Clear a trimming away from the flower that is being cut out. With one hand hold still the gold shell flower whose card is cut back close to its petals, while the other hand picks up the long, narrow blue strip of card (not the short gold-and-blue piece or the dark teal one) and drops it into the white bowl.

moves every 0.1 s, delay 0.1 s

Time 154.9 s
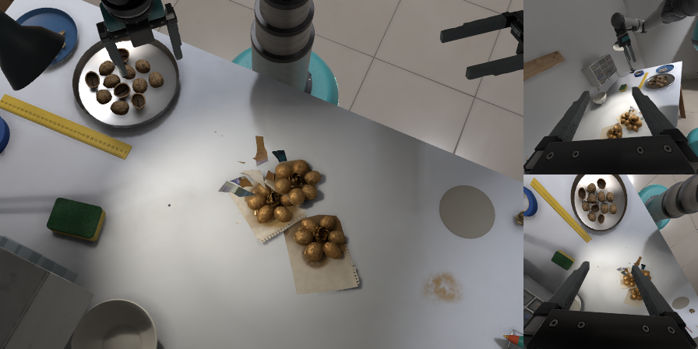C570 R456690367500600500594500535080e404652403 L571671359403508477481535592080e615687435

hold
R502500499499502499500 L497502499501499499500
R505501498499505498500 L493505497503497497500
R508503497498509497500 L488511495506494494500
R511505496496512495500 L483516493508492492500
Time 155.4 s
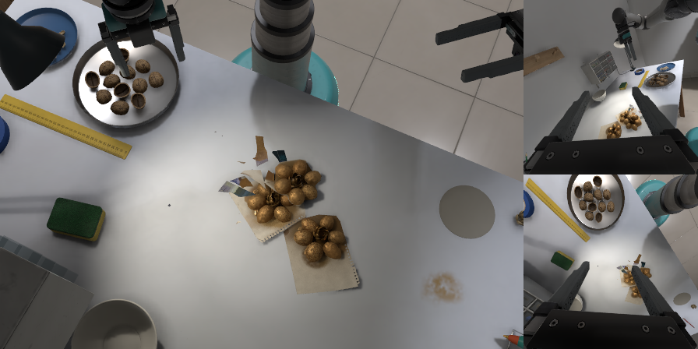C570 R458691366503600498596498528080e404652403 L568673358405513473478532592080e616687437

R512508496496515493500 L479520494509491490500
R510512497496516493500 L478521494510489490500
R509516499497517492500 L478522495511488490500
R508518500498517491500e498519516 L479523497511489489500
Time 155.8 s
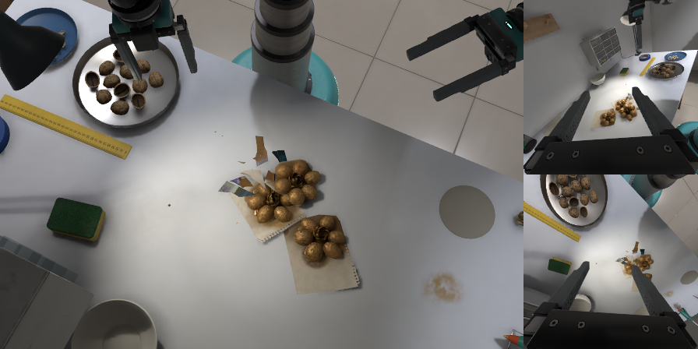C570 R462696365512599491599488504080e403656408 L558683355413532462468522592080e618686440

R506520500498517491500e500524517 L480523498511489489500
R505522500499516491500e500524520 L480524499511488490500
R504523502500516491500 L481526500511488490500
R502524501500517491500e503526524 L482527500512489490500
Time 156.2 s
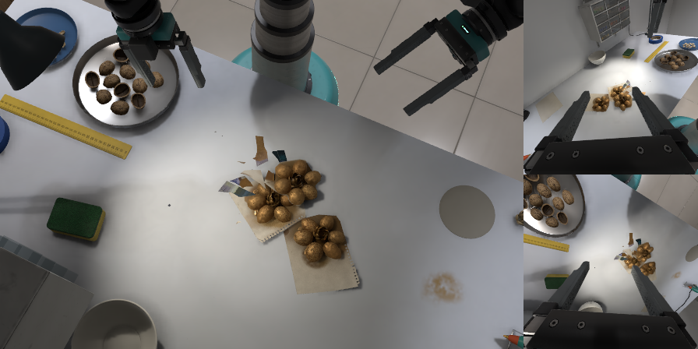C570 R465705365523596485595475480080e403666416 L550694354427552456455513588080e619684440

R502525501501516491500e505528525 L483528500512489490500
R503525501502516490495 L484528501512488490500
R502524501502516491500 L485527501511488491500e487509482
R501524500502515492500 L486528501510489491500e470532482
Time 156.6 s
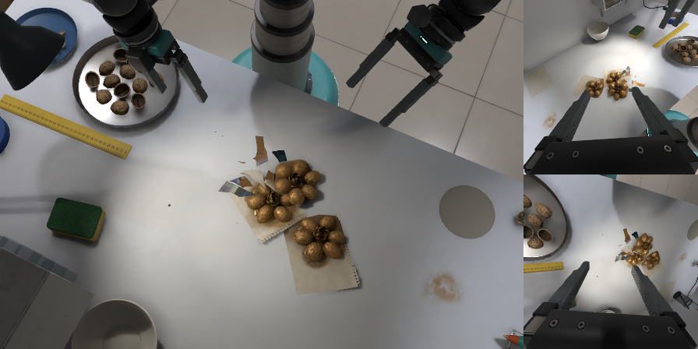C570 R466716366532593481582463457075e405676427 L543706355444569455442505581080e615685432

R501523498503515491497 L488530500511489491500e444556485
R501523497504515491500 L489531499512488491500e430559489
R501522496504515491497 L490533499512487491500e432543491
R502521495505516491500 L491535499513487491500e440529493
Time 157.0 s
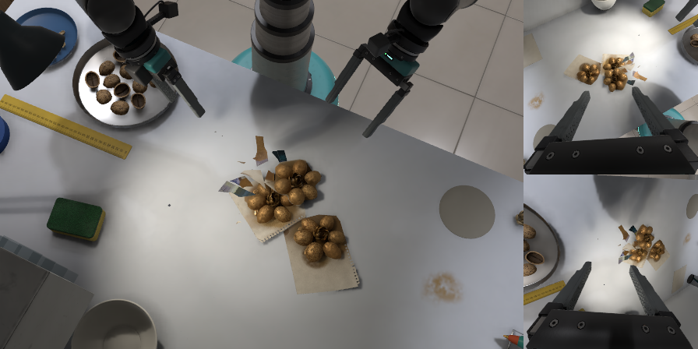C570 R467726365540589478564456438069e408682434 L537719355461583460429501571080e589707427

R503520494506516491497 L491535499513488491500e447519494
R503518492506515491500 L491534498513488491500e452512495
R503517491506515491497 L490535496510491494500e458510500
R504516490506515492500 L488538492504497500500e463511510
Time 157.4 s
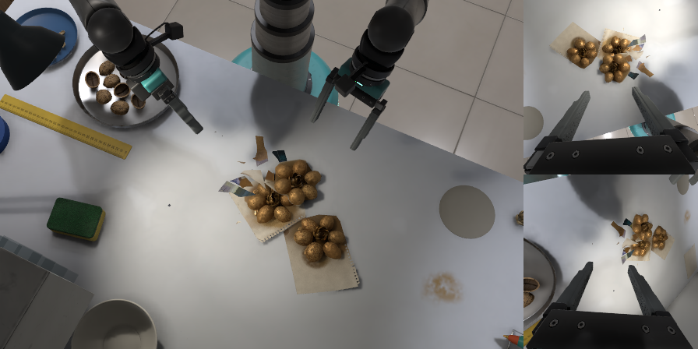C570 R468733362546586476544455423063e410686435 L533732354475592470419498559080e572712424

R504514490507516493497 L489536491499502503500e473510515
R504512489507516493500 L492525493498503504500e487506512
R505512488508516493497 L495514495498502504500
R505510487508515493500 L497507497
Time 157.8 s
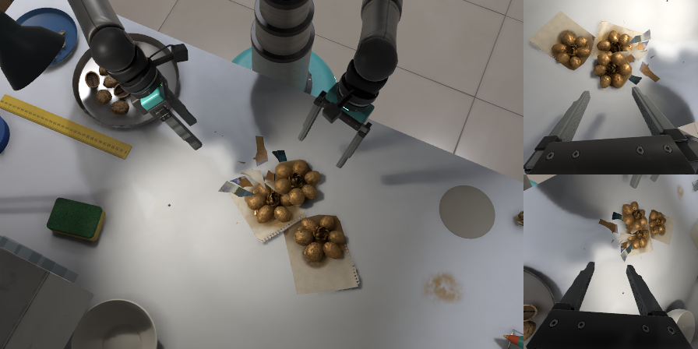C570 R470740356550583474516462409057e414692433 L529745351470591471421493561080e560716429

R505509486508515493500 L499503499499501501500
R505508486509516494500
R507508483510514496491
R511511477512511499500
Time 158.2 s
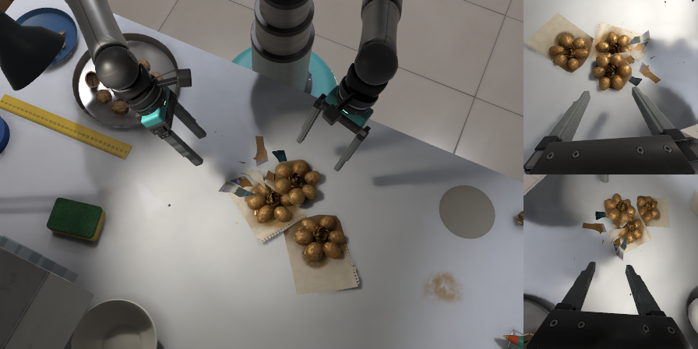C570 R473743350551582475492475403048e417696427 L528746351469590471421493561080e560716429

R512512474514508502500
R511512479514505504500
R508509487513503504500
R505506494509501504500
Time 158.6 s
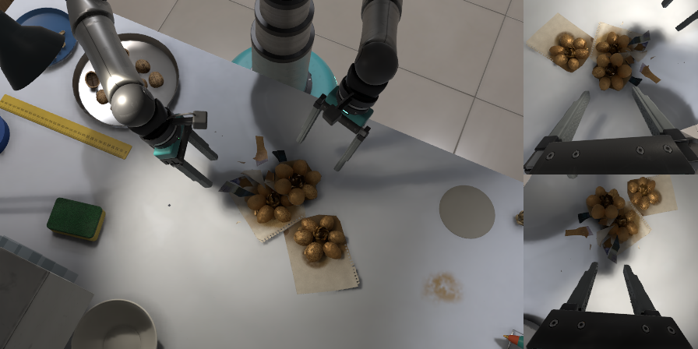C570 R479749341546588489485495401048e422698408 L528746351469590471421493561080e561716430

R502504498505500502497
R501502500502500501497
R501501500501500500500
hold
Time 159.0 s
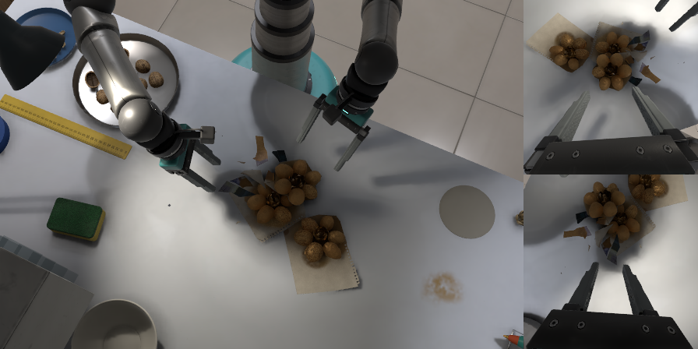C570 R479750340544589493485500401045e424698405 L528746350469590471421493561080e561716429

hold
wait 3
R502502500500500500497 L498505498
R505505499500500500496 L495510495500500500497e492501500
R507507498 L493515494
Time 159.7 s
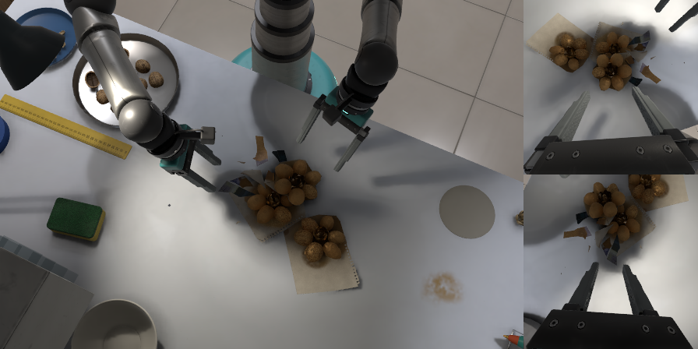C570 R480751341544589493485500401041e424699405 L528748350469590471421493561080e559716429

R508508498500500500497 L492517493
R508510498 L493518493500501500500
R508510498500500500497 L494517494
R507510498 L495515495
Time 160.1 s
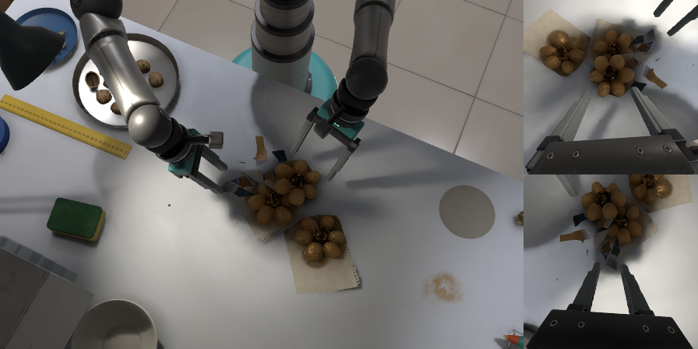C570 R484754340544589493485500401035e427701404 L525755347469591471422493562077e557716428

R505509498 L497513497
R504509499 L499510499500500500497
R503508499 L499507500
R502507499 L500503500500500500497
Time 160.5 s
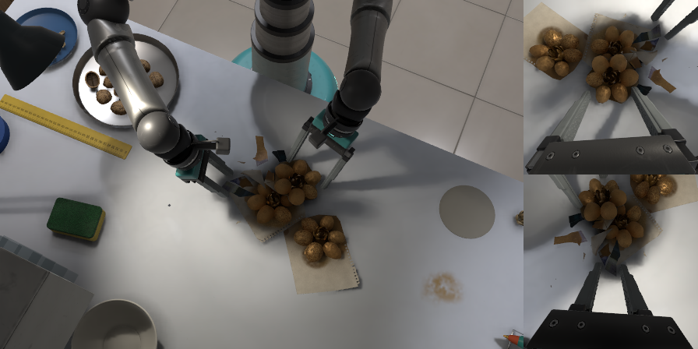C570 R486758339544589494485500401035e430703403 L524760346469590471422493562074e556716428

R501505500500500500497 L500501500
R500504500500500500497 L500501500500500500497
R500503500
R500502500 L499501500500500500497
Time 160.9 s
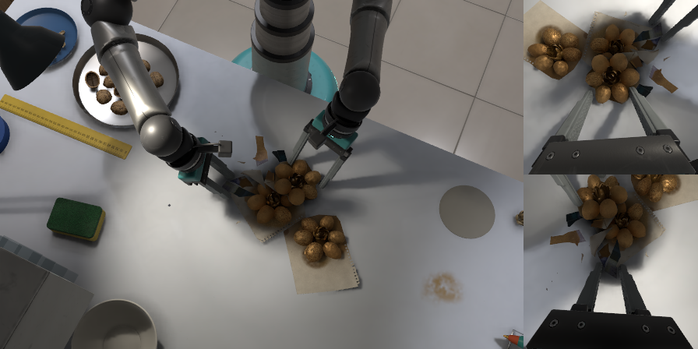C570 R486760339544589493485500401032e430703403 L524761346469590471422493562069e556716428

hold
L499500500500500500497
hold
L500500500500500500497
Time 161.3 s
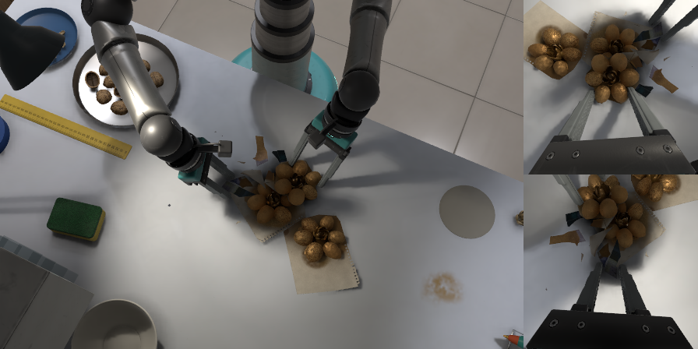C570 R486760339544589493485500401032e430703403 L523761346469591471422494562063e556716429

hold
hold
R500501500
R501500500500500500497
hold
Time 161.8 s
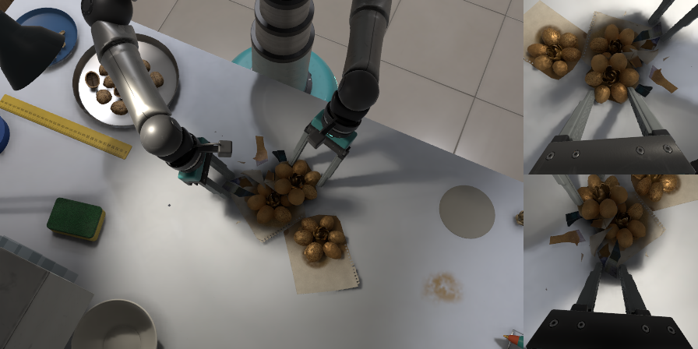C570 R486760339544589493485500401029e430704403 L523761346469591471422493562062e556716429

R500500501500500500497
hold
R500500500500500500497
hold
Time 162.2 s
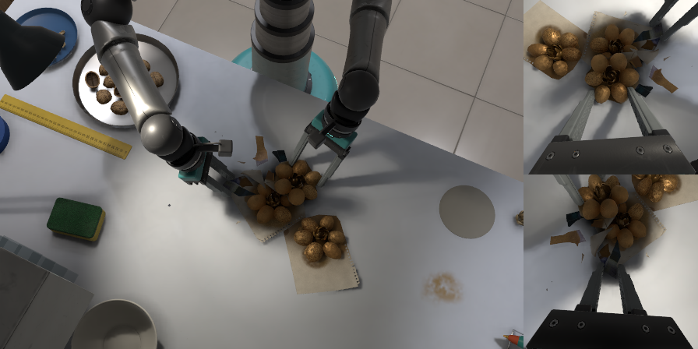C570 R486760339544589493485500401024e430704404 L523761346469591471422494562062e556716429

R500499500
R498494500
R497487500
R496477501
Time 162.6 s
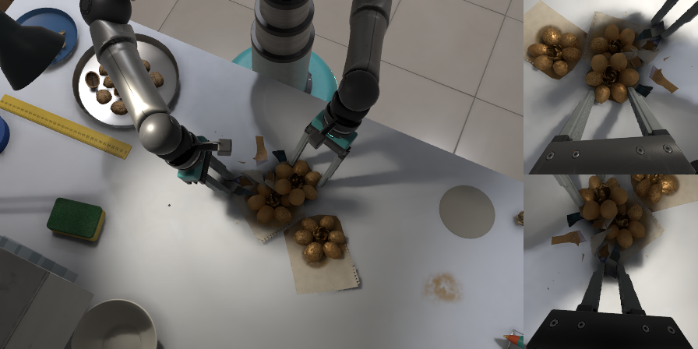C570 R486757339544589493485500401024e429703403 L524761346469591471422494562062e556716429

R495470501
R496472501
R498479500
R500488500
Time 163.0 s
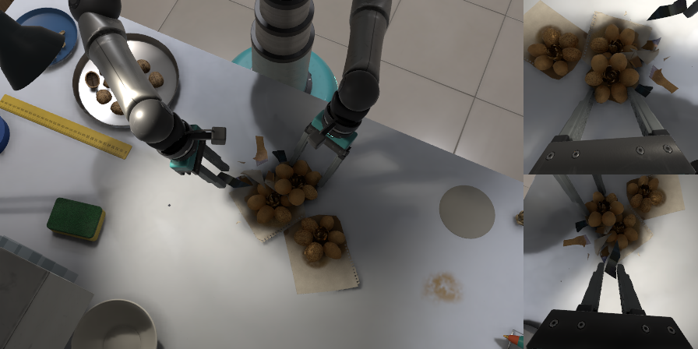C570 R484746339544589493485500401023e426699402 L524761346469591471422494562062e556716429

hold
hold
hold
R498499496499504500500
R497498492498508499500
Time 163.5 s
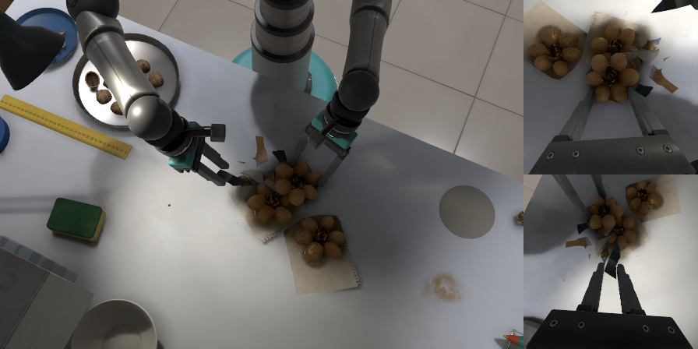C570 R484745339544589493484500401023e425699402 L523761346469591471422494562062e556716429

R495497487496512498500
R493496483494516498500
R491496480494517498500
R490496479494517497500
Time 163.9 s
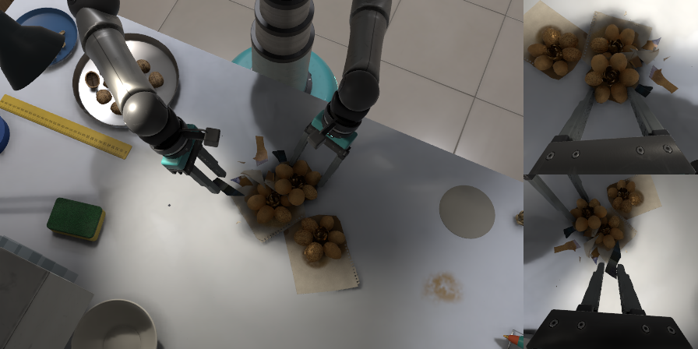C570 R481743333544587478465494407023e425700406 L523761346469591471422494562062e556716429

R489496477493518497500
R489496477493518498500
R489495476494518498500
R488495476494517497500
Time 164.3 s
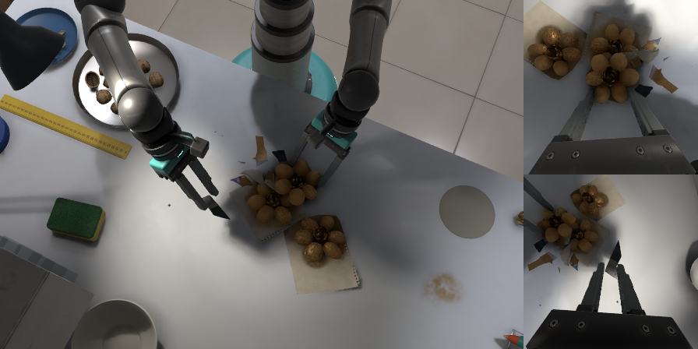C570 R477742323539582459441488420023e428704408 L523761346469591471422494562062e556716429

R487496476494517497500e515512502
R487496476494517498500e525518502
R488496476494518498500e534521500
R487497475494518498500e539521498
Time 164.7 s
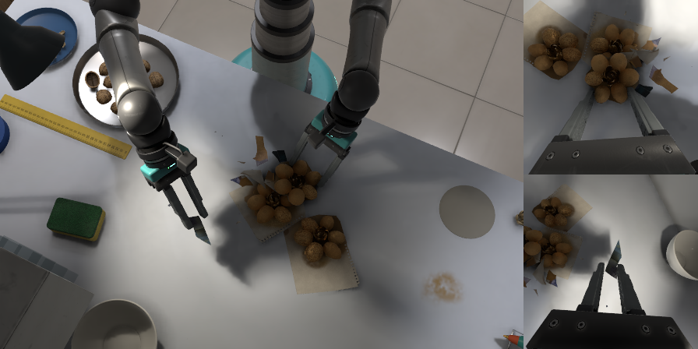C570 R471739312529577443422485440023e438711409 L523761346469591471422494562062e556716429

R486497475494517498500e541518495
R487497475493517498500e542515493
R487497475493518497500e543511490
R486497475494518497500e544506487
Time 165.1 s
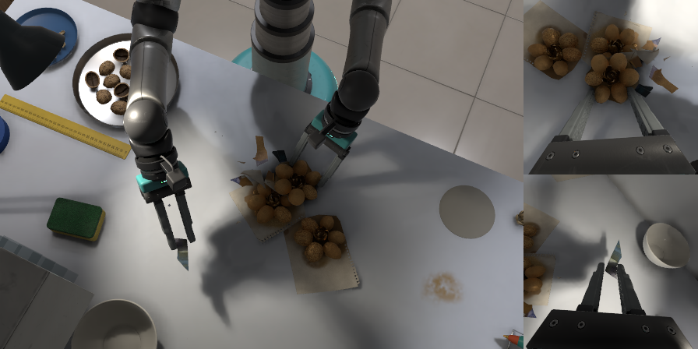C570 R466738302517571431409484461023e452716407 L523761346469591471422494562062e556716429

R486497475494517498500e544502485
R486497476494517498500e544498483
R486497477494518498500e543494482
R486497477494518498500e541489480
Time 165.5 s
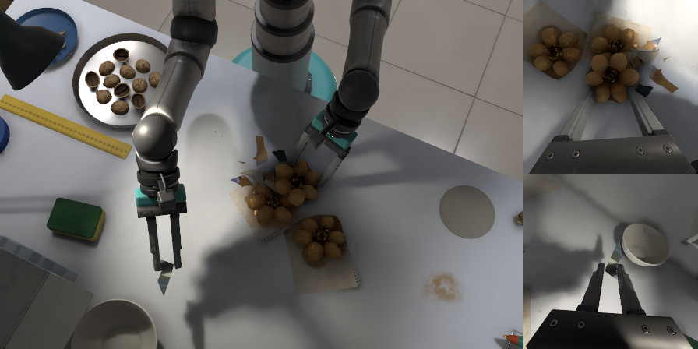C570 R458737290499563422401487491023e475716398 L524761346469591471422494562062e556716429

R485498477493518498500e539485478
R485498478493518498500e536481477
R486498479494518498500e532477475
R486497479494518497500e529473473
